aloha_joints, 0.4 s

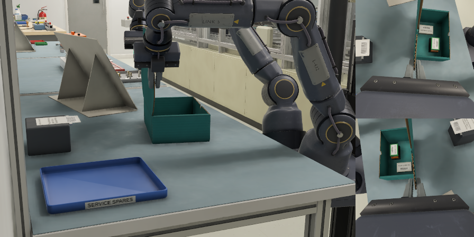R joints 5 31 5 55 11 95 -90, 545 -201 182, -1 56 -83, 100 1 0, 9. L joints -11 30 -10 60 19 89 -88, 543 138 183, 0 -56 -83, -100 0 0, 6. Torso joints 389. Base. Camera 670 1343 397, -15 -96 -25, -99 15 0
[-0.186, 0.529, -0.180, 1.047, 0.333, 1.562, -1.538, 0.06, 0.087, 0.540, 0.094, 0.958, 0.198, 1.651, -1.570, 0.08, 0.389, 0.000, 0.000, 0.000]

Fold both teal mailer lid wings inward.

[-0.198, 0.524, -0.181, 1.059, 0.331, 1.546, -1.520, 0.00, 0.079, 0.528, 0.092, 0.981, 0.199, 1.629, -1.549, 0.00, 0.389, 0.000, 0.000, 0.000]
